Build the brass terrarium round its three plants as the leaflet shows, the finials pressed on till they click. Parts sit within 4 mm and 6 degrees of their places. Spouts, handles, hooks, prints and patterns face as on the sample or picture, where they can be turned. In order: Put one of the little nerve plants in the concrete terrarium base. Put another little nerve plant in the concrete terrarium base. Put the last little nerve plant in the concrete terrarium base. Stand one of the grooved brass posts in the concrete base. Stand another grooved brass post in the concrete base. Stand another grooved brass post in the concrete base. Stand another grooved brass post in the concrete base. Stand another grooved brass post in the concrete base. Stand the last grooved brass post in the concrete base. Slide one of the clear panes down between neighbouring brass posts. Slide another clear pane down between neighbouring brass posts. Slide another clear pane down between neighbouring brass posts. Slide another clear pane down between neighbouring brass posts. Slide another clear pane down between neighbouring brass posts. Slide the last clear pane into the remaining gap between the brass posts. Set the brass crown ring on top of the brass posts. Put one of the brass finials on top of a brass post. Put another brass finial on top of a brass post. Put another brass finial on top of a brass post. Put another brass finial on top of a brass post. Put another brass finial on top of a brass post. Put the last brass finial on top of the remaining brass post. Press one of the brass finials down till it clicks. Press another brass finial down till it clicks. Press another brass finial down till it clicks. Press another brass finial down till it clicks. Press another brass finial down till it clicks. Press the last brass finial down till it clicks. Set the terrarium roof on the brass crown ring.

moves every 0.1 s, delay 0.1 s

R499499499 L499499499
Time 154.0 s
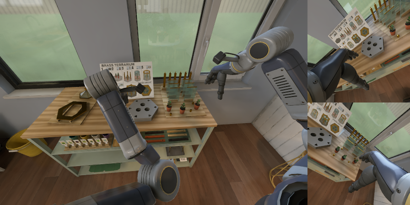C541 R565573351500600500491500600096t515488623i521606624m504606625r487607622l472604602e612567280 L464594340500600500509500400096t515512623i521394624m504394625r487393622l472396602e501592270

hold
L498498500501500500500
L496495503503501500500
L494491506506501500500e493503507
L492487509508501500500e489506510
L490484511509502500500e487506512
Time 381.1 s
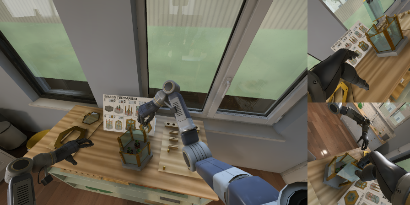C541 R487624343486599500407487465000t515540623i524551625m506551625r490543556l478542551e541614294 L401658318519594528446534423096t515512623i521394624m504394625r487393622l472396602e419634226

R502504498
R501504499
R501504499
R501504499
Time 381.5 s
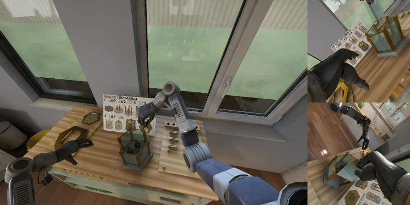C541 R487626343486599500407487465000t515540623i524551625m506551625r490543556l478542551e541615293 L401658318519594528446534423096t515512623i521394624m504394625r487393622l472396602e419634226

R501504499
R502503498
R502502497500500501500
R502502498
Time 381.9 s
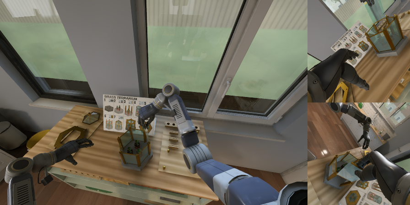C541 R487628342486599500407487465000t515540623i524551625m506551625r490543556l478542551e541616292 L401658318519594528446534423096t515512623i521394624m504394625r487393622l472396602e419634226

R501503499
R501503499
R501503498
R501502498
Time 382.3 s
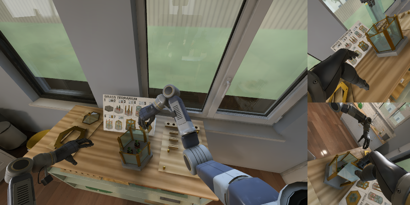C541 R487629342486599500407487465000t515540623i524551625m506551625r490543556l478542551e541616292 L401658318519594528446534423096t515512623i521394624m504394625r487393622l472396602e419634226

R501501499
hold
hold
hold
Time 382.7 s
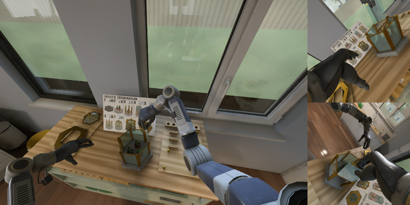C541 R487630342486599500407487465000t515540623i524551625m506551625r490543556l478542551e542617292 L401658318519594528446534423096t515512623i521394624m504394625r487393622l472396602e419634226

hold
R501504500498500499500
R500510501497500499500
R499513503497500499500
R499514504497500499500
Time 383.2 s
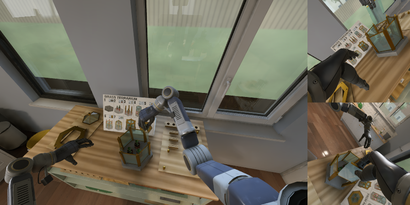C541 R487634343487599496407487466000t515540623i524551625m506551625r490543556l478542551e541616292 L401658318519594528446534423096t515512623i521394624m504394625r487393622l472396602e419634226

R500517503497500499500
R500520502497500499500
R500525500
R501529499
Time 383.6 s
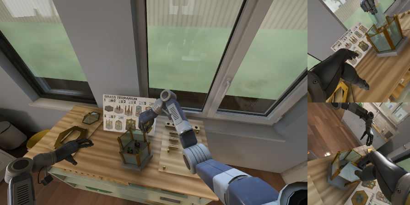C541 R486643344489599492407487467000t515540623i524551625m506551625r490543556l478542551e541616292 L401658318519594528446534423096t515512623i521394624m504394625r487393622l472396602e419634226

R501531499
R501530499
R501525499
R501518499
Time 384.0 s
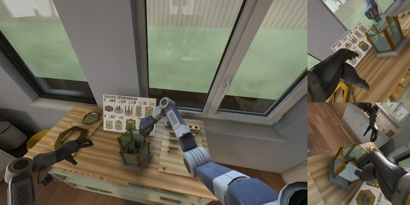C541 R487656345489599492407487466000t515540623i524551625m506551625r490543556l478542551e541618290 L401658318519594528446534423096t515512623i521394624m504394625r487393622l472396602e419634226

R501510499
hold
hold
hold
hold
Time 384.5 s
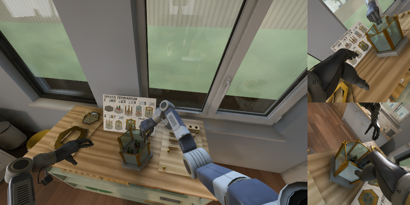C541 R487659345489599492407487466000t515540623i524551625m506551625r490543556l478542551e541618290 L401658318519594528446534423096t515512623i521394624m504394625r487393622l472396602e419634226

R501501499
R501503499i493476486m498478486
R501503499
R501503499
R501504498
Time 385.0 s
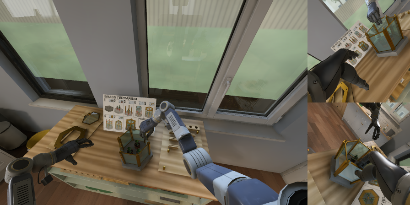C541 R487660345489599492407487467000t515540623i524551625m506551625r490543556l478542551e541618290 L401658318519594528446534423096t515512623i521394624m504394625r487393622l472396602e419634226

R501504498
R501504499
R501503499
R501503499
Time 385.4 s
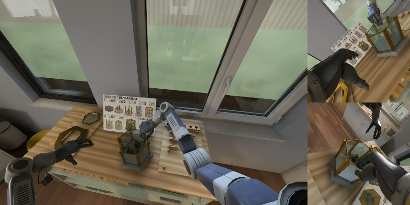C541 R487662345489599492407487466000t515540623i524551625m506551625r490543556l478542551e541619290 L401658318519594528446534423096t515512623i521394624m504394625r487393622l472396602e419634226

R501502499
R501499499
hold
hold
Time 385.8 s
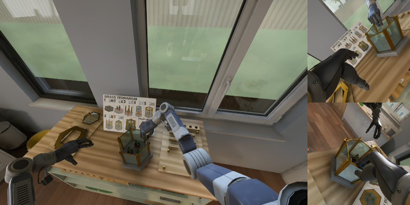C541 R487662345489599492407487466000t515540623i524551625m506551625r490543556l478542551e541619290 L401658319519594528446534423096t515512623i521394624m504394625r487393622l472396602e419634226

hold
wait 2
Rt506540476i493477487m498479486
Rt502521491i497488495m499489494 L501498499
R501498499t500499500i500501500m500499500 L501497500
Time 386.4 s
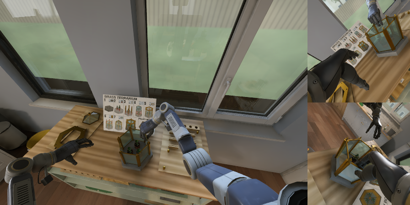C541 R487662345489599492407487466000t515540624i524551625m506551625r490543556l478542551e541619290 L401658318519594528446534423096t515512623i521394624m504394625r487393622l472396602e419634226

Rt500499500i500502500m500502500 L501497501498498499500
R501498499t500498500i500503500m500503500 L501498503496497499500
R501497499500500501500t500498500i500504500m500504500 L500501505495495498500
R501495499t500492500i500509500m500510500r500499502l500499502 L500505507493493497500
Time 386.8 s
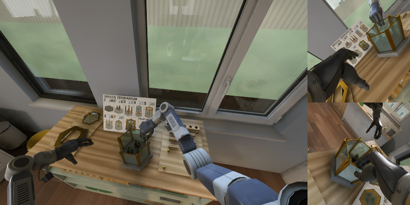C541 R487662345489599492407487466002t515536624i525554625m506554625r490543556l478542551e541619290 L401657320520595525449531420096t515512623i521394624m504394625r487393622l472396602e418633227

R501492499t500492500i499510500m500510500r500499503l500499503 L499508508491492496500
R501488499t500495500r500498507l501498506 L499511510490491495500
R501482499l500499504 L499513511490490494500
R500476499500501500500r500499503l500500503 L499515512489489494500
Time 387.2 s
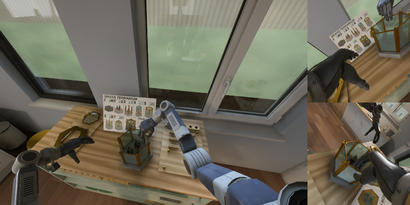C541 R487657345488599492407486467020t515529624i524564625m506564625r490540562l478540556e541618290 L400662324525596513464521409096t515512623i521394624m504394625r487393622l472396602e414632230

R498474497500504499500r500500502l500500502 L499516512489489493500
R496474496499507499500r500500502 L499516512490489492500
R493480496497511499500r500500502 L498516511491489492500
R490486496497515499500r500500502l501500501 L498516510492490493500
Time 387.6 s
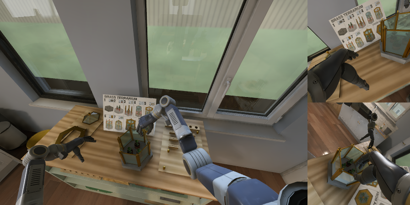C541 R484646344488599492404487477020t515529624i524564625m506564625r490540564l478540558e541619289 L400670329535594502481509402096t515512623i521394624m504394625r487393622l472396602e410629235

R489491495497516498500 L498516508493492493500
R489492495496517498500 L499514507494493494500
R488493495496518499500l500499501 L500512505496494496500
R488494495496518499500 L501510503498496497500
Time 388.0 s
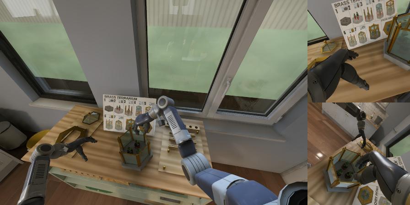C541 R480643342489599490401489500020t515529624i524564625m506564625r490540566l479540559e540621286 L399676332543590498492501400096t515512623i521394624m504394625r487393622l472396602e408628239

R488494494496518499500 L501507501
R489495494496518500500 L501503500500499500500
R489495495496518500500
R489495495496518500500 L501500499500500500500
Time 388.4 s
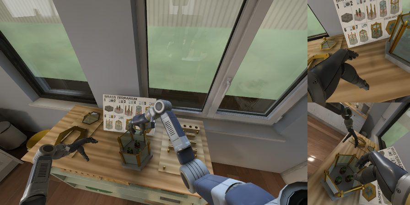C541 R474641340487598487404491527020t515529624i524564625m506564625r490540566l479539560e538625281 L399679333545589498495500400096t515512623i521394624m504394625r487393622l472396602e408628240

R488496495496518501500
R488496495496518501500
R489496494496518501500
R489497494496518501500
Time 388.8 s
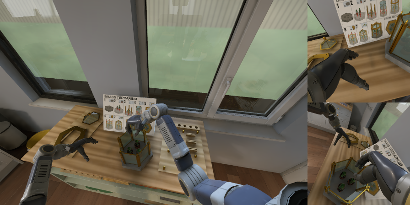C541 R467639338481597485417493556020t515529624i524564625m506564625r490540566l479539560e536628275 L399679333546589498495500400096t515512623i521394624m504394625r487393622l472396602e408628241

R489497494496518502500
R489497494496518502500
R489497495497518502500
R489497495497518502500
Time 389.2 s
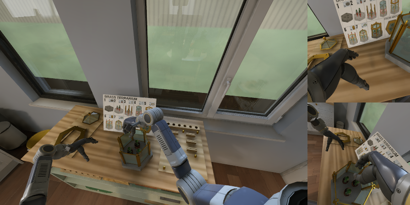C541 R462638336475596485436495576020t515529624i524564625m506564625r490540566l479539560e534629271 L399679333545589498495500400096t515512623i521394624m504394625r487393622l472396602e408628241

R488497494497518503500
R488498494497518503500
R489498494497518503500
R489499493497518504500
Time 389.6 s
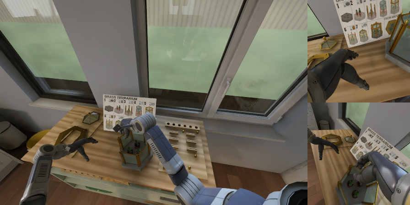C541 R457637335468594488456496590020t515529624i524564625m506564625r490540566l479539560e532630269 L399679333545589498495500400096t515512623i521394624m504394625r487393622l472396602e408628241

R489499493497518504500
R489500494498517504500
R489500494498517504500
R490502494498516503500
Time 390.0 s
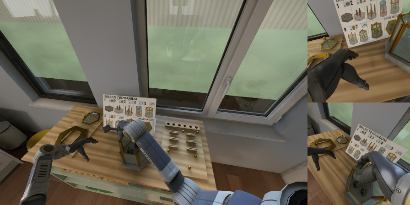C541 R450637332459591495484498599020t515529624i524564625m506564625r490540566l479539560e529631265 L399679334545589498495500400096t515512623i521394624m504394625r487393622l472396602e408628241

R491503495499514503500
R493504496499512503500
R495506496500509502500
R497507497500506501500
